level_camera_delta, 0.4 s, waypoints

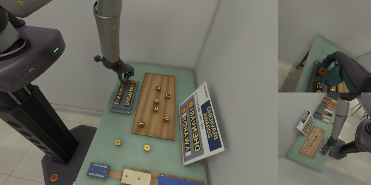R -80 559 621, 0 100 0, 42 0 91, 30, tips 15 24 125, 24 69 126, 6 69 126, -10 40 64, -21 39 58. Base. Camera 610, 1 73 68, 100 -1 0

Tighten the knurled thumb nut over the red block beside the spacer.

R500500499499463500489t501506500i499495499m500494499r500500502l500499501 B500500500
